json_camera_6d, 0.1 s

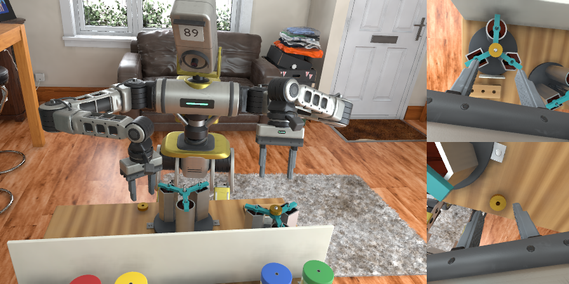R -210 152 1025, -6 89 46, -79 24 -57, 48. L 158 78 873, -6 99 12, -100 -6 -2, 60. Base. Camera 675, 6 -89 -45
{"right": {"position": [-0.210, 0.152, 1.025], "rotation": [0.616, 0.393, -0.683, -0.785, 0.239, -0.571], "gripper": 0.048}, "left": {"position": [0.158, 0.078, 0.873], "rotation": [0.015, 0.124, -0.992, -0.998, -0.062, -0.022], "gripper": 0.060}, "base": [0.000, 0.000, 0.000]}

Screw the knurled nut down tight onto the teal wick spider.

{"right": {"position": [-0.212, 0.175, 1.038], "rotation": [0.617, 0.392, -0.683, -0.785, 0.240, -0.571], "gripper": 0.048}, "left": {"position": [0.158, 0.079, 0.873], "rotation": [0.015, 0.125, -0.992, -0.998, -0.062, -0.022], "gripper": 0.060}, "base": [0.000, 0.000, 0.000]}
